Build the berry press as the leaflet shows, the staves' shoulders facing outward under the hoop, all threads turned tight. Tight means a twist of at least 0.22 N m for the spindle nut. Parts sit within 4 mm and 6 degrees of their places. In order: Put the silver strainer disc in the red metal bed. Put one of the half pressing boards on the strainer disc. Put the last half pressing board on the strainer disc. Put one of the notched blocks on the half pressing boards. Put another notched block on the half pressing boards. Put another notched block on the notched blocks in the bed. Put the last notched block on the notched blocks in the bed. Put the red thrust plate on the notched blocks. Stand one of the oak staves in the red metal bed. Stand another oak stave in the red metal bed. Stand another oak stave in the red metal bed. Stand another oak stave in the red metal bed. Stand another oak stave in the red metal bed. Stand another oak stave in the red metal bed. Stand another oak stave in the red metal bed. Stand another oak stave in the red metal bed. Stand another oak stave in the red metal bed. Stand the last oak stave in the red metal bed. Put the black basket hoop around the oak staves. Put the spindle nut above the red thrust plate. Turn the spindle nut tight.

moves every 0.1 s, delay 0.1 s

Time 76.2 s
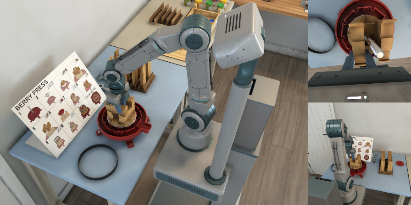C548 R463744464503600505541495591027e532636450

R501503501495500502500
hold
hold
R500501500500500499510
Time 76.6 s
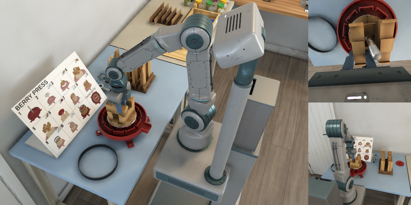C548 R463745464500600500541500591027e533636450

R500501500500500499508
hold
hold
R500498500
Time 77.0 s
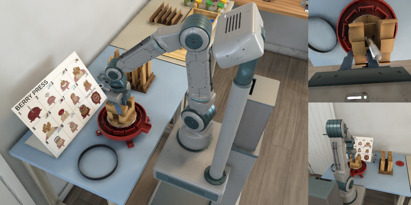C548 R463745464501600500541500591035e533636450

R500488500500500501500
R500474501
R501456504
R500445510500500500503
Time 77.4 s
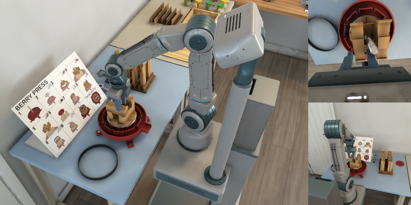C548 R463738464500600500541500591035e536636448

R500443523
R500449538500500500503
R499465554
R499483565
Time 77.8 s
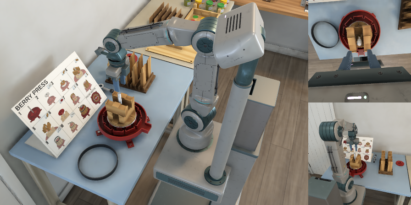C548 R463716475499600500541501591039e542635444

R499499570
R500509571500500500504
R500515569
R500518569
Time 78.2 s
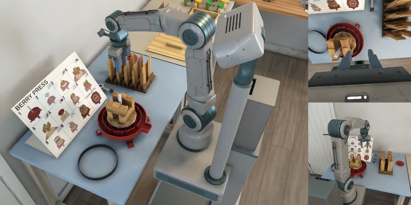C548 R462716503499600499541501591043e534636454

R499519568e476512543
R499520568501500500504
R499519568
R499519568
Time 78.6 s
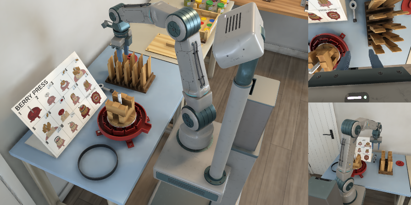C548 R462724531499600499541501591047e524641470

R499519568
R499519568501499500504
R499519568
R499520567
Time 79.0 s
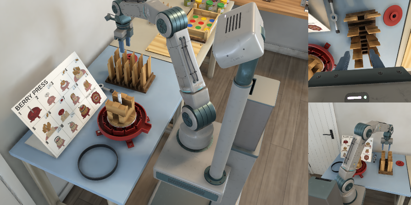C548 R461731559500600500540500592051e515651489

R499524566
R499529564501500501504
R498536559
R499543554
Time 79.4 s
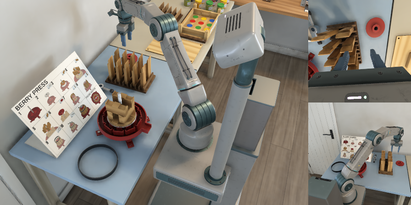C548 R461741585499600500540500592055e508669509

R498552546
R498557537
R498557524
R498551513500500500503
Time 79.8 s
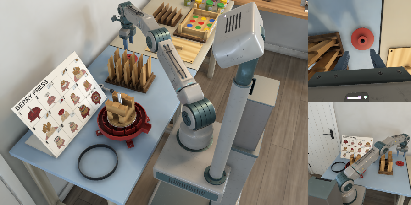C548 R460762603499600500540500592055e504695525

R498538505
R499526502
R499512500
R500504500
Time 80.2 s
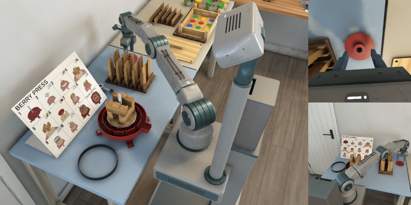C548 R460777605499600500540500592058e502708529

hold
hold
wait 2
R500512499
R500523499
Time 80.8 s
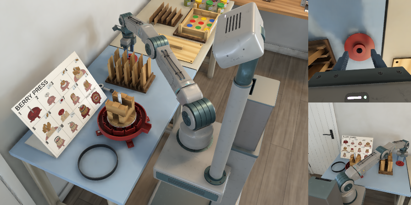C548 R460777605499600500540500592058e502708529

R500522500
R500511500
hold
R500501500501500500460
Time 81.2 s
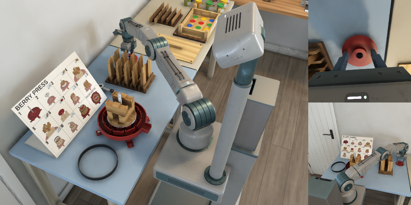C548 R460784605499600500540500592058e502711529

R500500500501500500460
R500500500500500500460
hold
R500498500
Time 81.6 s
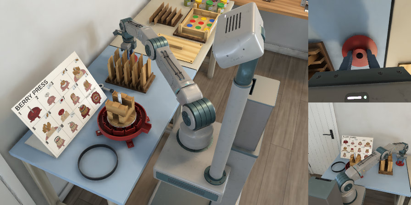C548 R460784605499600500540500592037e502710529

R500488500
R500474500
R500454500
R500440498
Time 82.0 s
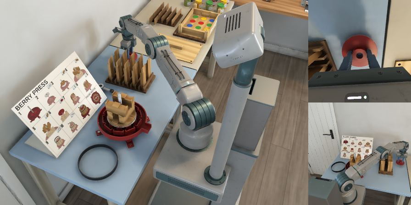C548 R460778605499600500540500592037e502708529

R499432494
R500431488
R500434479
R500438470
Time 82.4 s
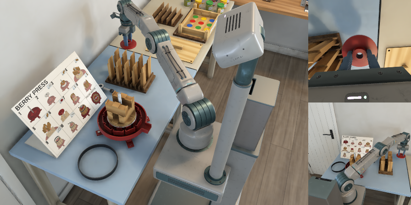C548 R460752602499600500540500592037e503698526

R500445458
R500454449
R500465441
R499473436
